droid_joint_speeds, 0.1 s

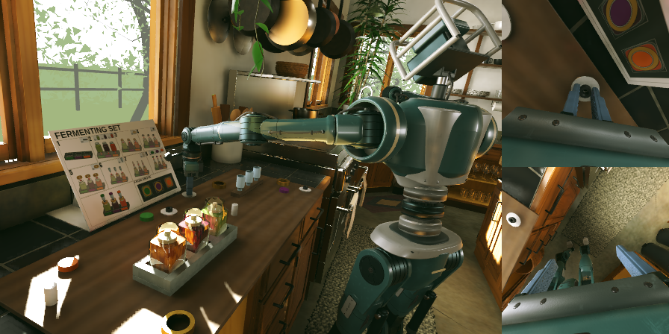R joints 105 55 -87 122 -75 98 -111, 364 -202 254, 0 0 -100, 0 -100 0, 110. L joints 77 55 -95 39 -82 75 62, 507 579 35, 0 0 -100, 98 -18 0, 20. Torso joints 501. Base. Camera -576 888 476, 85 -44 -28, -43 -90 11

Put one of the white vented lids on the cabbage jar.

[0.00, 0.01, 0.00, 0.01, 0.00, 0.00, 0.00, 0.00, 0.07, 0.11, -0.01, 0.21, -0.04, 0.04, 0.10, 0.90, 0.000, 0.000, 0.000, 0.00]
